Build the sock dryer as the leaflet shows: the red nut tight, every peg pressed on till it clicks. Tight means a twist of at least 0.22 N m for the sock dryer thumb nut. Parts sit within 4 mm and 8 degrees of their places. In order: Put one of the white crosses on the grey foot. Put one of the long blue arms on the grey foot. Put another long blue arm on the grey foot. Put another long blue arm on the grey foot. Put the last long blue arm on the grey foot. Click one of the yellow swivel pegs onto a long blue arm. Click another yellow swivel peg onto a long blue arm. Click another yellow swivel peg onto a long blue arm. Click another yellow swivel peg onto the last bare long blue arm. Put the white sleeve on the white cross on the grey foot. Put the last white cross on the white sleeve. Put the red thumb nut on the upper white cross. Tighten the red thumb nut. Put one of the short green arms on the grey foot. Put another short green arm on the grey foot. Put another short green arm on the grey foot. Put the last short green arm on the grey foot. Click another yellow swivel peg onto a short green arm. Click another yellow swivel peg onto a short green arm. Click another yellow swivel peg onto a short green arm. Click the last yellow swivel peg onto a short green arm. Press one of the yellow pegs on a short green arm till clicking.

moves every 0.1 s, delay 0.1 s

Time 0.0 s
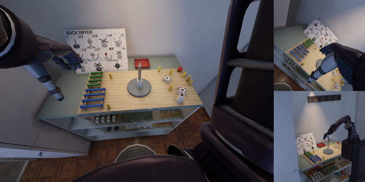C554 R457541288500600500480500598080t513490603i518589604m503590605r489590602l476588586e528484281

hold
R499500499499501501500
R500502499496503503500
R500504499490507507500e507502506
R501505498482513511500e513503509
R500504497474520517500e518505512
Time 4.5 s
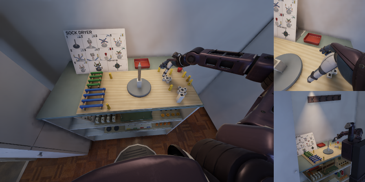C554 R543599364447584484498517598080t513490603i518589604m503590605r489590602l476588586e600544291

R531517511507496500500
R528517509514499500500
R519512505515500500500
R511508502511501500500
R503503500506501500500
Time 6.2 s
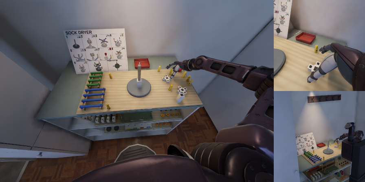C554 R557607370447585497494500600080t513489603i520589604m505590605r491533559l482532554e603551287

Rr501500498l500500496
R499501499t500502501i500496501m500499500r500501497l501500497
R499504498t500509503i500493502m500495501r500500497
R500509498t500503501i500497501m500498500r500500498
R500515498t500511502i500495501m500493500r500500498l500500498
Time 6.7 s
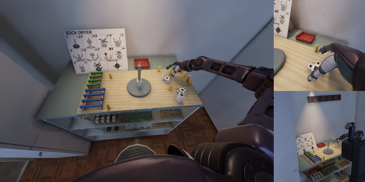C554 R557609369447585497494500600078t513495605i520584606m505586606r491533556l482533550e603551288

R500520498t500498499i500502499m500499499r500500499l500500499
R499523498t500497499l500500501
R499521498m500502500l500500501
R499518498i500501500
R500512499
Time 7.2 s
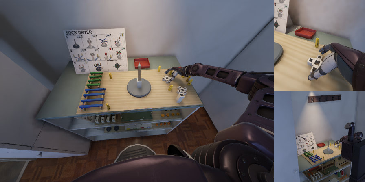C554 R557619369447585497494500600079t513493604i520586605m505586605r492533555l482533550e602556289

R499507500
hold
hold
hold
Rt500506500i500495500m500495500
hold
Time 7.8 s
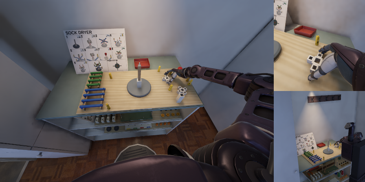C554 R557621369447585497494500600077t513495604i520584605m505584605r492533555l482533550e602557290

Rt500505500i500495500m500495500
Rt500505500i500496500m500495500
Rt500506500i500495500m500495500
Rt500506500i500495500m500495500
Rt500502500i500499500m500499500
Rt500510501i500497501m500496500r500500499l500500499
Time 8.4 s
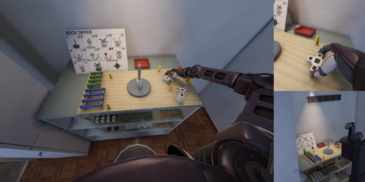C554 R557621369447585497494500600064t513501604i520577605m505578605r492533555l482533550e602557290

Rt501519500i500492501m500492500r500500498l500500498
Rt501524499i499489501m500489499r500500497l501500498
Rl501500498
Ri499489500r500500498l501501498
Rm500489499r500500498
Rr500500498l500500498
hold
R498499498r500500498l500500498
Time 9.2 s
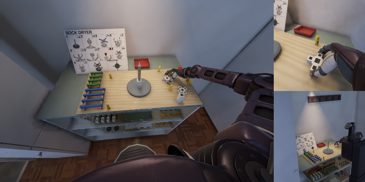C554 R557621369447585497494500600061t513503605i520577606m505577605r492533550l482533546e602557290

R495495498497499499500
R492490497494499499500
R484479496490497500500r500501499l500501499
R478470494487496500500
R470460492485495499500e489475512
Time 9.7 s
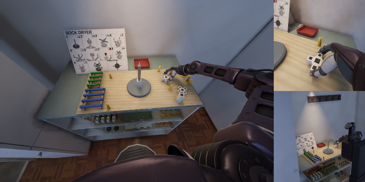C554 R552614367448584485490512599061t513503605i520577606m505577605r492534549l482534544e600552292

R466455489485495499500e488471513
R464451488489496499500r500501499l500501499e490473509
R463450487493497500500e492478506
R463450487498498500500e495478501
R463451486502499500500e496477499
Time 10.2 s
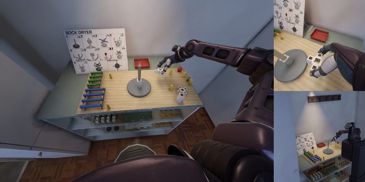C554 R535591361450581469485528595061t513503605i520577606m505577605r492535548l482535543e596540296

R463450485505500500500t502522498r499501499e496477498
R463452485507501501500e496477497
R461457484510502501500e495477497
R460466484512503501500e493478498
R461478484513503501500e492482500
